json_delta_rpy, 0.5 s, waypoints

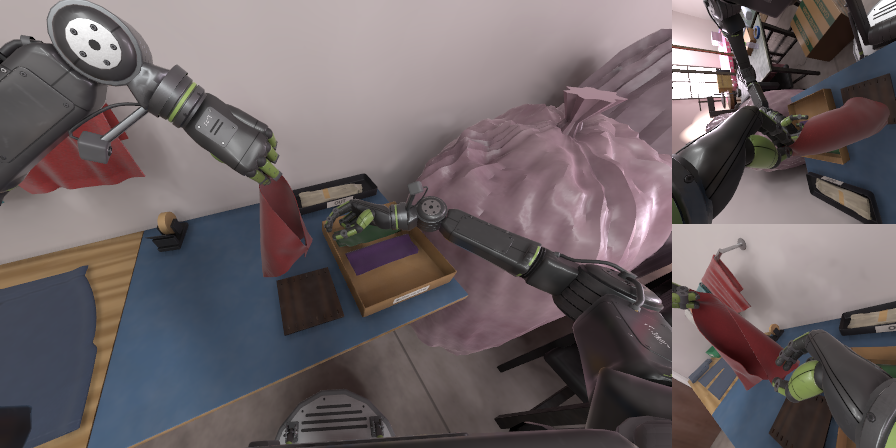R 462 -17 1027, -43 84 -33, 88 47 4, 17, tips 15 30 124, 23 63 125, 7 63 125, -10 40 66, -22 39 60. L 449 104 1197, 56 -22 -80, 59 78 20, 0, tips 14 -43 124, 24 -51 126, 6 -51 125, -10 -43 56, -22 -42 51. Base. Head -3 46. Camera 104 -4 1424, 69 -4 -72, -5 -100 0

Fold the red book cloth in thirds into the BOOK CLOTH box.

{"right": {"position": {"x": -28.4, "y": 20.4, "z": 2.5}, "rotation": {"roll": -0.6, "pitch": -2.7, "yaw": -7.0}, "thumb": {"thumb_x": 0.1, "thumb_y": -0.3, "thumb_z": 0.1}, "index": {"index_x": 0.2, "index_y": -0.4, "index_z": 0.0}, "middle": {"middle_x": 0.0, "middle_y": 0.2, "middle_z": 0.1}, "ring": {"ring_x": 0.0, "ring_y": 0.0, "ring_z": 0.1}, "little": {"little_x": 0.2, "little_y": 0.0, "little_z": 0.1}}, "left": {"position": {"x": -0.1, "y": -0.1, "z": 0.3}, "thumb": {"thumb_x": 3.0, "thumb_y": -14.5, "thumb_z": -5.8}, "index": {"index_x": -2.4, "index_y": 7.4, "index_z": -3.5}, "middle": {"middle_x": -0.6, "middle_y": 7.5, "middle_z": -3.7}, "ring": {"ring_x": -0.2, "ring_y": -0.3, "ring_z": -0.2}, "little": {"little_x": 0.7, "little_y": 0.9, "little_z": 0.7}}, "base": {"forward": -0.1, "left": 0.2, "turn_left": 0.0}, "head": {"pan": -0.1, "tilt": 0.0}}
